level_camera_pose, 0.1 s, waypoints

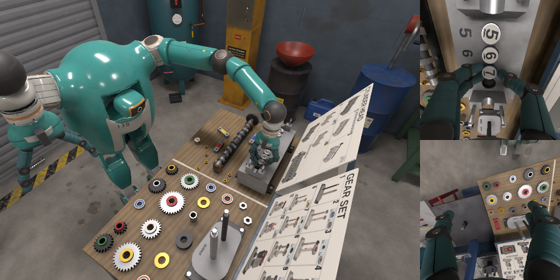R -336 425 347, 0 100 0, 69 0 73, 126, tips 0 -75 146, 12 74 147, -12 74 147. L 210 704 613, -2 100 0, 85 2 -53, 25, tips 0 22 145, 12 -19 147, -12 -21 147. Base. Camera 1629, 1 70 72, 100 -1 0
R416606337500600500569500573126t500500500i500500500m500500500 L553676403498600500585502447025t500500500i500500500m500500500 B500500500

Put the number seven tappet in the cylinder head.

L552672404498600500585502447032t500505500i500494500m500495500
